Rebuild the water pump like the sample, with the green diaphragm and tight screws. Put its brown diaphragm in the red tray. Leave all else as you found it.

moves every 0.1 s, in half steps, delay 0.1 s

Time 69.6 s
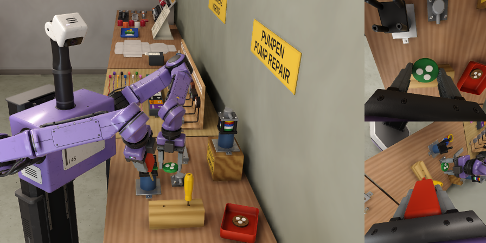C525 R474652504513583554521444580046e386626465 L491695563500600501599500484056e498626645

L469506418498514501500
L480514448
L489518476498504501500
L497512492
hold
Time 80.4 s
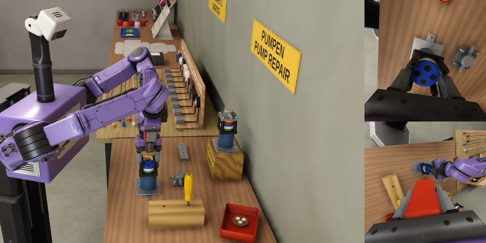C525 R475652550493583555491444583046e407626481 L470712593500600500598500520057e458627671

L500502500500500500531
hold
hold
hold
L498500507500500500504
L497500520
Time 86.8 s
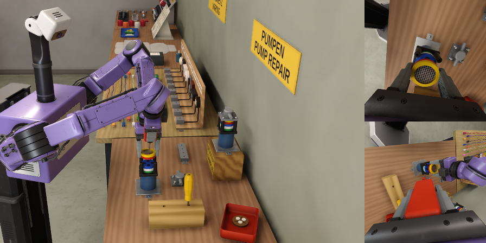C525 R475652550493583555491444583046e407626481 L470699594500600499598500519057e452620673

L501532502e514516497
L501538502e515518495
L499536503e511514496
L498526501e507510495
Le503506497
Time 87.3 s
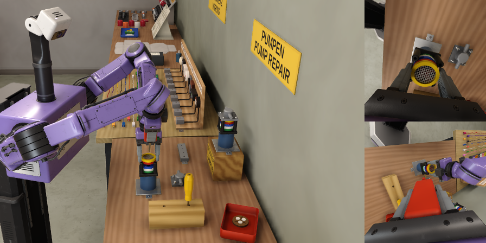C525 R475652550493583555491444583046e407626481 L470706594499600499598501519057e455623672

hold
hold
hold
L501502502500500500510
L501502502500500500509
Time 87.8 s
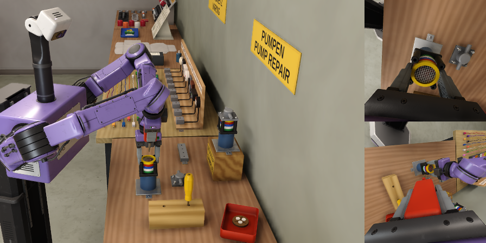C525 R475652550493583555491444583046e407626481 L470707594500600499598500519062e455624672

L500498500
L500486500
L500470500
L503444501
L512424504500500500510
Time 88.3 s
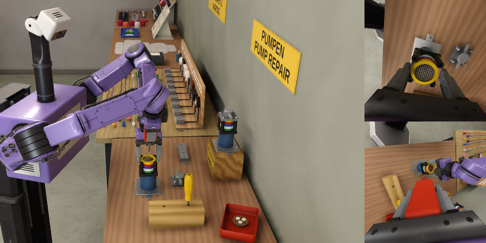C525 R475652550493583555491444583046e407626481 L470704594500600499598500519066e455623672

L544430516502504499500e489490517
L578452530502506499513e502510516
L605480539502508499500e514526514
L617500544500508500508e518532509
L610528542500508500500e526540501
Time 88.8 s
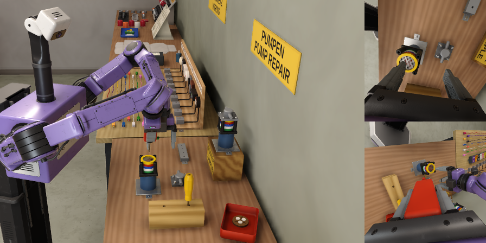C525 R475652550493583555491444583046e407626481 L485693599500600500599500516093e453622675

L595554536500506500500e529546498
L566586525501504497500e530550496
L539608516501502497500e530552494
L517616507e527550493
L505608502e523546494
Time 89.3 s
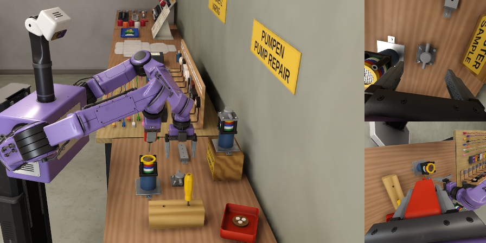C525 R475652550493583555491444583046e407626481 L502708605499600501599500512093e459632675

L499584498
L497556499
L497528499
hold
hold
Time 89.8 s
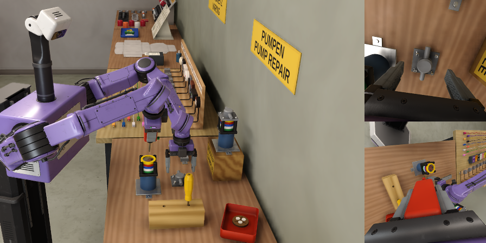C525 R475652550493583555491444583046e407626481 L502723605500600501599500512093e463639674

hold
L500508500500500500490
L500520500498500501466
L498536501
L498546501498502501500
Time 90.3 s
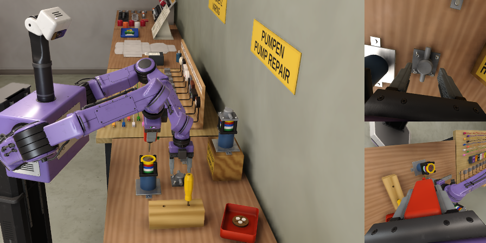C525 R475652550493583555491444583046e407626481 L502726605500600500599500512059e463640673

L498544501
L498534501
L500518500
hold
hold
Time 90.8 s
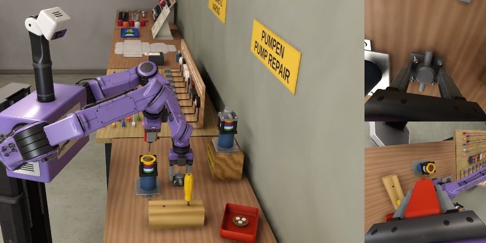C525 R475652550493583555491444583046e407626481 L502733605500600500599500511059e464644672

hold
L500498500500500500460
L500500500500500500460
L499500498500500500460
L497500499500500500490
L498492501500500500490e499504504
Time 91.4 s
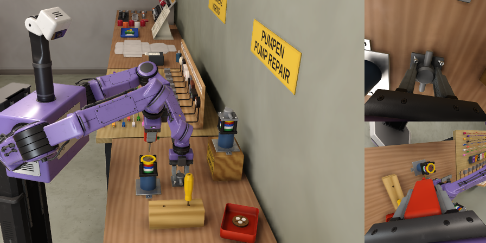C525 R475652550493583555491444583046e407626481 L502733605500600500599500511038e464644672

L498480501500500500490
L500456500
L500426500
L500398500
L498380501e477452512
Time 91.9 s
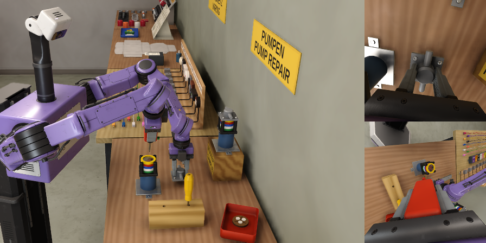C525 R475652550493583555491444583046e407626481 L502727605500600499599500511038e463641674

L496372499e476452511
L493370498e475452507
L478380493e473448503
L451394481e470448500
L420424471e470452500
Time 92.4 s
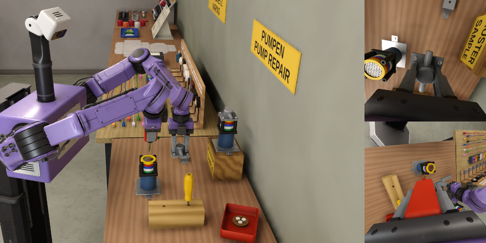C525 R475652550493583555491444583046e407626481 L500697605500600499599500511038e457630676

L395456461e474460499
L385486458
L388504459
L408512467
L432512475
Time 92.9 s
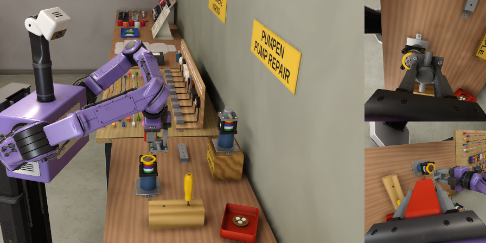C525 R475652550493583555491444583046e407626481 L477690596500600500599500511038e452621675

L459510485
hold
hold
hold
L498512501
L496524501e509514501
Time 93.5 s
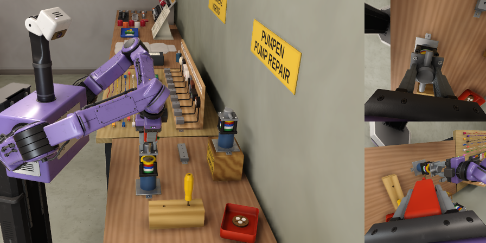C525 R475652550493583555491444583046e407626481 L470691594499600500599501511038e451618674

L496536501e513518502
L498540501
L499534503
L499526503
L498514501
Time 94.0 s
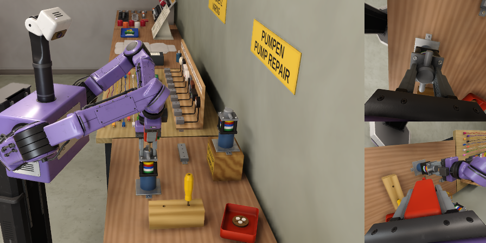C525 R475652550493583555491444583046e407626481 L470698594499600500599501511038e453622673

hold
hold
L498500501500500500536
hold
L500500500
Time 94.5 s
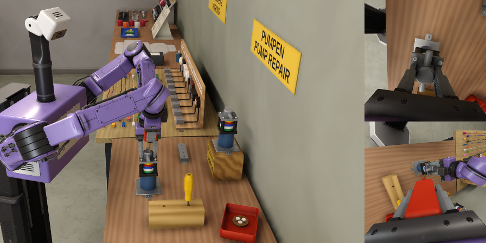C525 R475652550493583555491444583046e407626481 L470700594500600500599500511056e454622673

L500500500
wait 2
L499492498496500499500
L501482496489500500505
L501462491480500497500
L502446489471500495505
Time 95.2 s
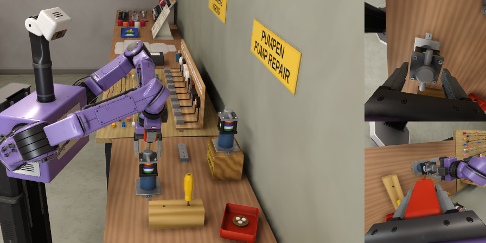C525 R475652549493583555491444583046e407626481 L470699593500600497599501511078e453622674

L501432485463500496500
R499498503 L500424483458500496505e478526569
R497500510 L502420480456500496500
R497504522 L503420480456500494504
R494508542 L504424482458500496500
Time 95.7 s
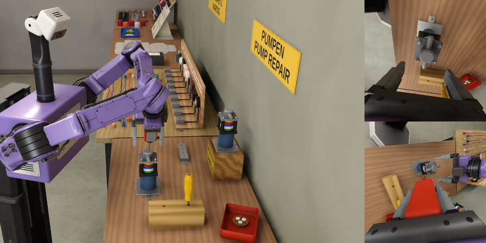C525 R475652550493583555491444583046e407626481 L470686590503596473599500511088e448626688

R492510560 L503430484463498496500
R490512574 L500446489470498498500
R490516580 L499464492480500498500
R491516582e524494527 L501482496489500500500
R490516580e525494529
